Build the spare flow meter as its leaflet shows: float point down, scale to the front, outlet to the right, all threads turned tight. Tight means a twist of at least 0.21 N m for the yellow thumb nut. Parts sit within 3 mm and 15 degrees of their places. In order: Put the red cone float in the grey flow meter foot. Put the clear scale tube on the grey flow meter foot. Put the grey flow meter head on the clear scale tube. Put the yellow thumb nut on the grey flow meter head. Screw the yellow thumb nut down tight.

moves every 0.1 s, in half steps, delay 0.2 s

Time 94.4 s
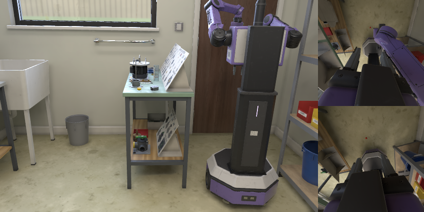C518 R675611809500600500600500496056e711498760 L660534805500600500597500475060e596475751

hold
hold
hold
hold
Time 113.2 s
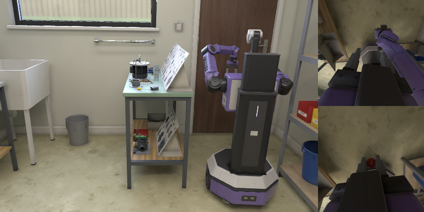C518 R678688810501600509600500495028e710573758 L660611805500600500597500475060e597553750

R500448500e500448500 L500448498e500450500
R500448500e500448500 L500448500e500450500
R500446500e500446500 L500446500e500448500
R500448500e500448500 L500448500e500448500
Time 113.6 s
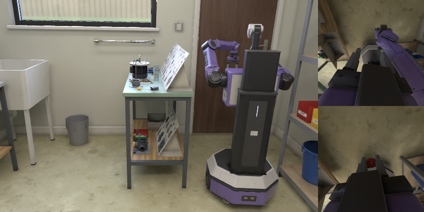C518 R678680810501600509600500495028e709564758 L660603805500600500597500475060e596545750

R500450500e500448500 L500450500e500448500
R500450500e500448500 L500450500e500448500
R500448500e500448500 L500448500e500448500
R500446498e502446500 L500446500e500448500
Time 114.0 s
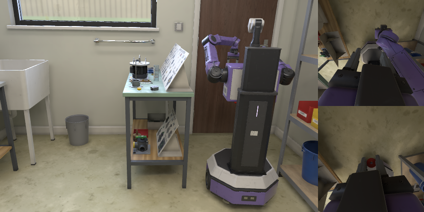C518 R678671810501600509600500495028e709555758 L660594805500600500597500475060e596535750

R500446498e502446500 L500448500e500448500
R500448500e500446500 L500448500e500448500
R500448500e500448500 L500448500e500448500
R500452500e498450500 L500450498e500450500
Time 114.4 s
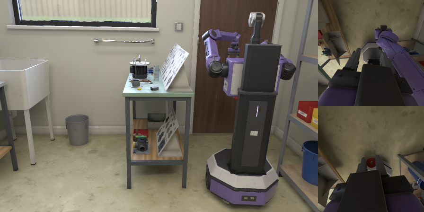C518 R678662810501600509600500496028e710545758 L660585805500600500597500475060e596526751

R500456500e500454502 L500456500e498452502
R500464500e498460504 L500464498e498456502
R500472500e500468504 L500474500e498466502
R500482500e498478502 L500482500e500478500
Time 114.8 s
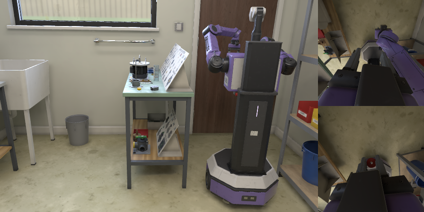C518 R678654810501600509600500495028e709537758 L660577805500600500597500475060e596518751

R500490500 L500490500
R500494500 L500494500
hold
hold
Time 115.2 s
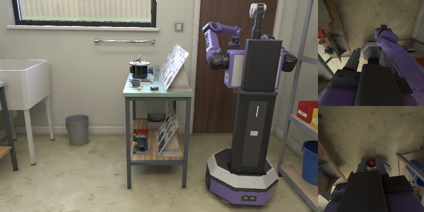C518 R678652810501600509600500495028e709535758 L660574805500600500597500475060e596515751

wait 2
R500494500 L500494500
R500486500e502484500 L500484500e500484500
R500470500e500470500 L500470500e500470500
R500456500e500454500 L500456498e500454500
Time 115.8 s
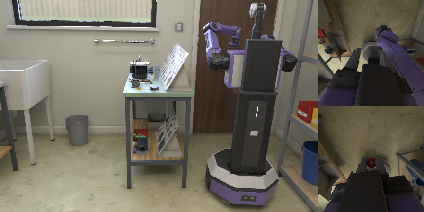C518 R678651810501600509600500496028e709534758 L660574805500600500597500475060e596514751

R500442500e502446498 L500444498e500450500
R500438500e502440496 L500438500e500446498
R500438500e502440496 L500438500e500446498
R500444498e502444498 L500444500e500446498
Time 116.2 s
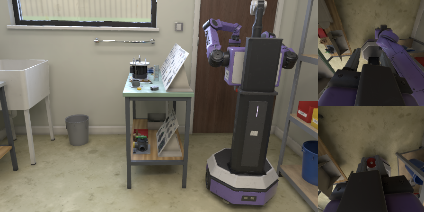C518 R678642810501600509600500496028e709525758 L660565805500600500597500475060e596506751

R500446500e502446500 L500446500e500448500
R500446500e502446500 L500446500e500448500
R500446500e500448500 L500446500e500448500
R500448500e500448500 L500448500e500448500
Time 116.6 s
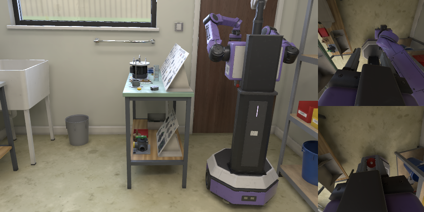C518 R678632810501600509600500496028e710516758 L660555805500600500597500475060e596497751

R500450500e500448500 L500450500e500448500
R500448500e500448500 L500448500e500448500
R500448500e500448500 L500450500e500448500
R500448500e500448500 L500448500e500448500
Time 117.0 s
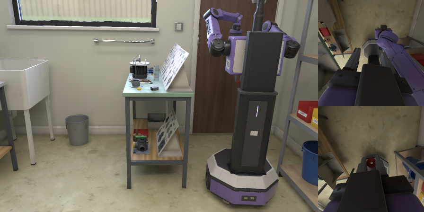C518 R678624810501600509600500495028e709507758 L660547805500600500597500475060e596488751

R500448500e500448500 L500448498e500448500
R500454500e498452502 L500452498e498450500
R500464500e498458504 L500464500e498454502
R500480500 L500480500
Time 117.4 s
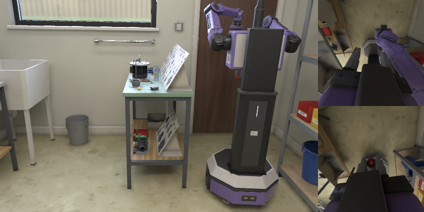C518 R678614810501600509600500495028e709498758 L660537805500600500597500475060e596478751

hold
hold
hold
R500496498
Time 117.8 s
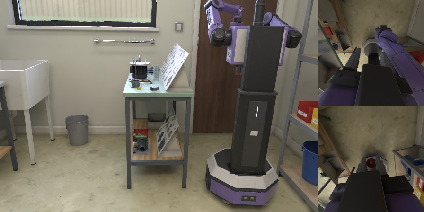C518 R678612810501600509600500495028e709495758 L660535805500600500597500475060e596475751

hold
hold
L500498500 B497500497
B491500491
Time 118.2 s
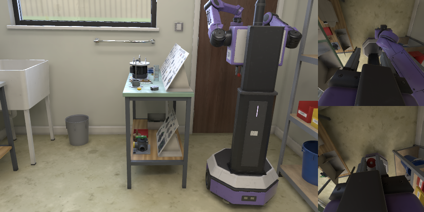C518 R678611810501600509600500496028e709495758 L660534805500600500597500475060e596475751

B482500481
B473501471
R502496494 L503496492 B463501460
R504496496 B455502452
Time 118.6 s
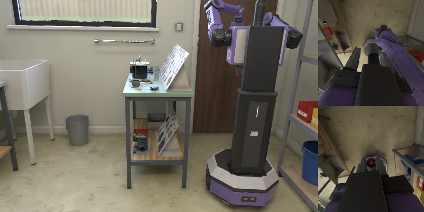C518 R682612804501600508600499492028e712495750 L664535800500600500596500472060e599475747

B448503445
L500498496 B442504438
R500498498 B436504434
L500498496 B431505431
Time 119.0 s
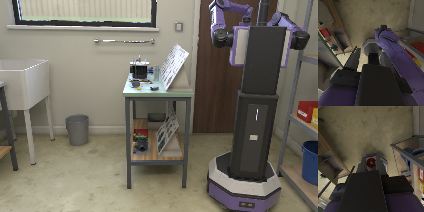C518 R696612783502600508598500480028e719495723 L677534782500600500592500460060e607475736

B427505427
B424506424
R500498498 L500498498 B422506423
B422506422
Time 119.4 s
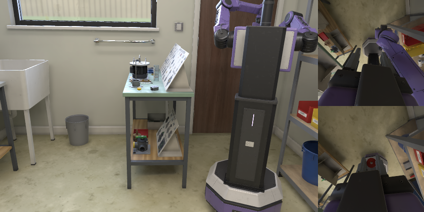C518 R711612747503600508592500461028e723495683 L693534749499600500582500443060e615475717

B423506425
B425506427
B428505430
B432505434
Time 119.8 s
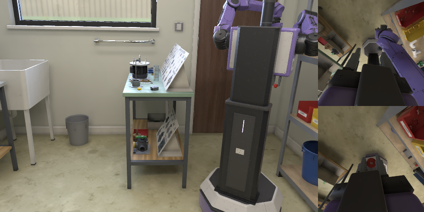C518 R720611704505600507582500442028e718495639 L703534710499600500568501427060e620475696

R498500502 L498500504 B438504439
B443504445
B450503453
R500500504 B458503459
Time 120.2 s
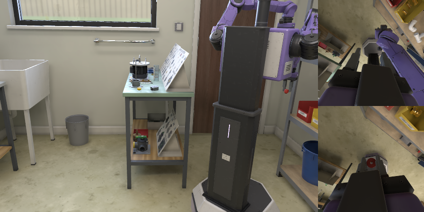C518 R720611667506600506570500428028e706495605 L704534675500600500554501416060e620475678

L498500504 B467502468
B475502477
R502502504 L502502506 B484501487
R500502506 B492501494
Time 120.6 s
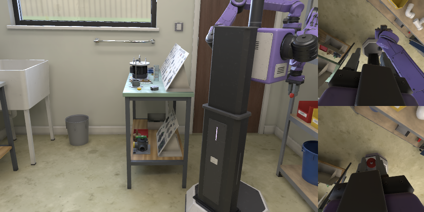C518 R716611644507600505561500421028e697495586 L701534655500600501544501410060e619475668

B496501496
L502502504 B492501492
B486501485
B479501481
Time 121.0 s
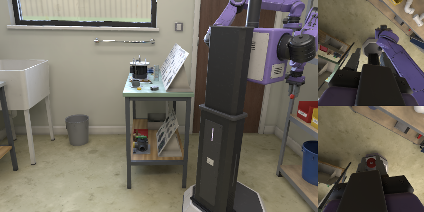C518 R715611641507600505560500420028e694495583 L700534652500600500542500409060e618475666

B473502479
L496498496 B466502475
R498498498 B460502472
B455502469
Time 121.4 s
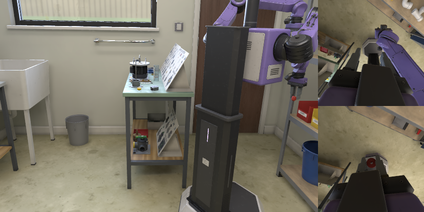C518 R712611628507600504554500416028e687495570 L698534640500600500536500407060e616475659

L498498498 B450502464
B444502460
B440502455
R498498498 L496498498 B436503451
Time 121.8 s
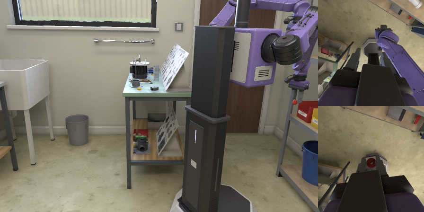C518 R702611606508600504545500411028e670495551 L689534620500600500526500403060e609475647

B432503446
R500500498 B428503444
B426503441
B424504438
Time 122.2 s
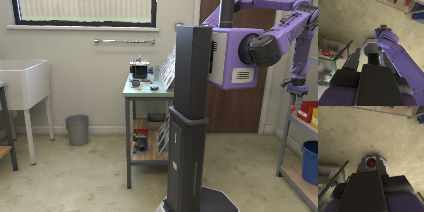C518 R681612574508600502529500404028e643495527 L671534589500600500509500400060e598475631

B422504435
L500500500 B421504434
B420504434
B420505432
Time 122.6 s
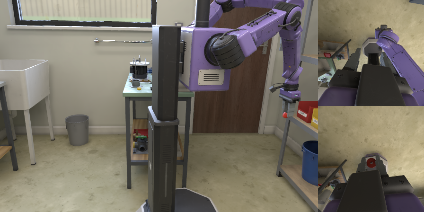C518 R658612547509600501514500401028e608495505 L650534564500600500494500400060e582475615

B420505432
B421505433
B422505436
B424505436
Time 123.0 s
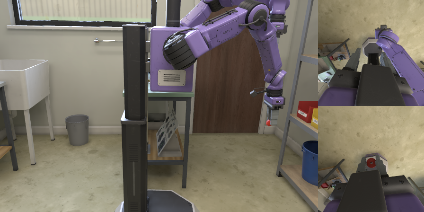C518 R625611521509600499495500400028e568495488 L620534538500600501475500403060e564475601

B426504439
B429504442
B432504444
B436503447
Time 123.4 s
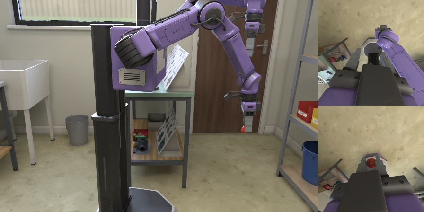C518 R590611502508600498478500403028e529495480 L588534521500600501458501409060e544475592

B441503452
R502500502 B446503455
B450502458
B455502466
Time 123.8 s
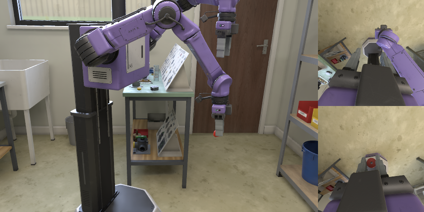C518 R558611491508600497463500407028e496495479 L559534510500600500445500416060e528475587

L502500502 B461501470
B467501474
B473501480
R504502500 L504502500 B479501484
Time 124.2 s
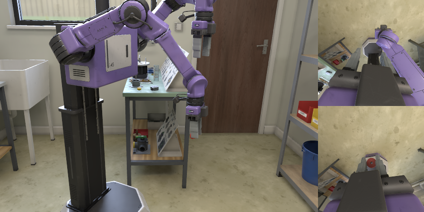C518 R536611487508600496454500411028e474495481 L539534505500600500437500422060e516475586

R504502502 L504502500 B486500490
B492500495
hold
hold
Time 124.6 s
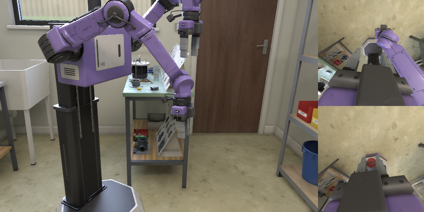C518 R526611487508600495451500413028e466495482 L530534505500600500434500425060e511475586

R500500498
hold
hold
hold
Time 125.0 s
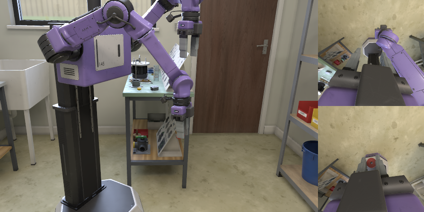C518 R527612487507600495450500413028e466495482 L530534505500600500434500425060e511475586

hold
hold
R490456495497494490500 L517502539500490500500
R483410489492488477500 L534502581500480500500
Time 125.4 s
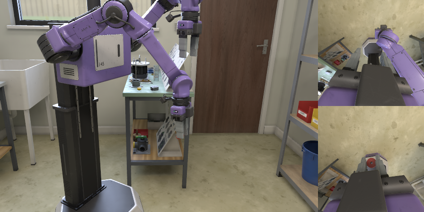C518 R526611487507600495450500413028e466495482 L530534504500600500434500425060e511475586

R475370486488482469500 L548502616500472500500
R471364490488482469500 L549500626500472500500
R471366488488482469500 L551504624500472500500e503498602
R473368484488482469500 L552506618500472500500e497500600
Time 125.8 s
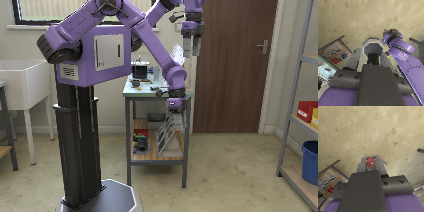C518 R523593485523597491458502409028e454477485 L537535520500600500444500417060e514474601

R475370484488480467500 L552506616500472500500
R473368486488480469500 L550504616502472500500
R475376490490482471500 L546504612502472500500
R477386490492486473500e387460484 L543502603502474500500
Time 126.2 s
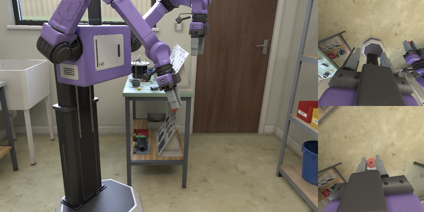C518 R519573482541591489468503405028e435462489 L545536538500600499457499410060e513475618

R479398490492486475500e391482434 L541502593502476500500
R481400489492486477500e388506380 L542502589502478500500e495530566
R481400487492486477500e393532350 L540504587502480500500e497534562
R487422487493492479500e421538380 L529502566502484500500
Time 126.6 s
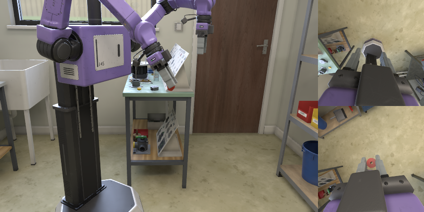C518 R514551481557581489479501402028e415457480 L553536558500600499473499404060e511478631

R495456492
L505500512
hold
hold
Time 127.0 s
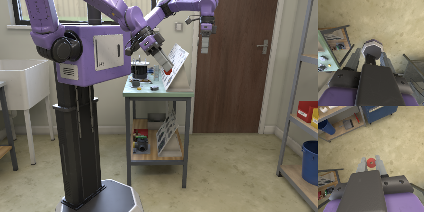C518 R512541479565575489483500402028e404462465 L557537567500600500480500402060e511482637

hold
B497500497
B490500490
B480500480
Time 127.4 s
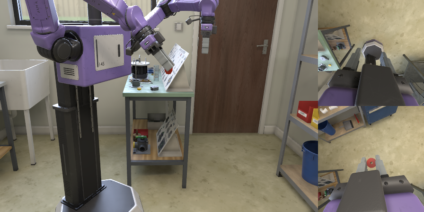C518 R512541479565575489483500402028e404462465 L557537567500600500480500402060e511482637

R494496502 B471501470
R490496501 B462501461
B453502452
L496498500 B445502445
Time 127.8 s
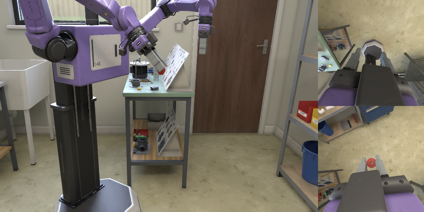C518 R500541477564576485476500403028e388462472 L551537562499600500473500404060e508482635

B438503436
B433504430
R496496502 L498498502 B429505424
B426505422
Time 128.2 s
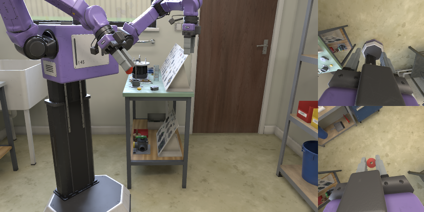C518 R467542478560576475461500408028e354462491 L530537553500600500458500409060e500482632

B424505422
L500500502 B424506421
B425506420
R502500502 B427505424
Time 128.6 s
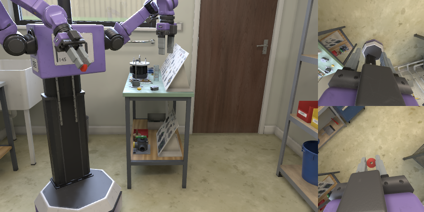C518 R418541488553575461440501420028e315462525 L498537546500600500437500422060e489482629

B430505429
B435504433
B441504438
B449503447
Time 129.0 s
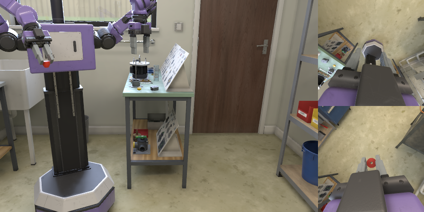C518 R384541504545575452426500433028e288462563 L473537546500600500424500435060e479482629

L504502498 B456503454
R504502496 B465502465
L504502498 B474501475
L504502498 B484501485
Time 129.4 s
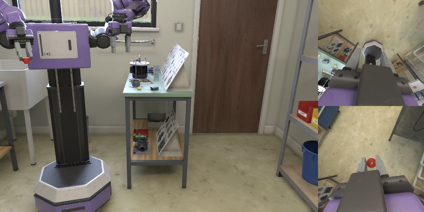C518 R358541522536575445416500445028e274462591 L453537550500600500415500448060e472482631

R506502496 L506502498 B492501493
B492501499
L502502496 B482501503
B468501506
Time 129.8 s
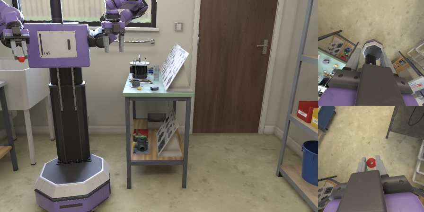C518 R355541527535575444415500447028e272462597 L450537552500600500414500450060e471482633

B455500512
B445500517
B437499519
B433499520
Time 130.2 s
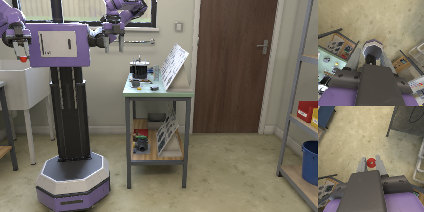C518 R353542539536576445416501446028e269462612 L448537565500600501414500449060e468482650

L500500500 B431498521
R500500500500498500500 B431498519
R498498500 L498498502 B434498518
B440499515
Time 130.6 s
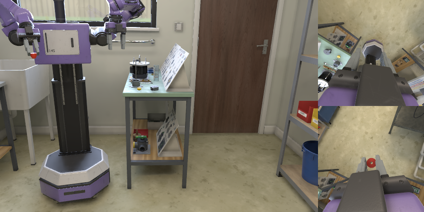C518 R352541565538575446418500443028e265462634 L446537596500600500416500445060e462482682

B449499512
R500504494 B460499510
B473499508
B487499504
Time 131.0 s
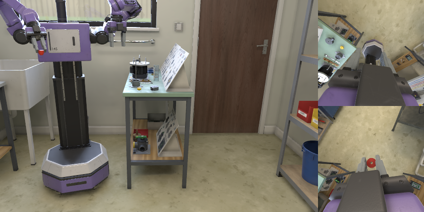C518 R350541589540575448421500439028e261462652 L443536623500600500418500442060e456482706

B497499502
B501499506
B500499515
B500499526
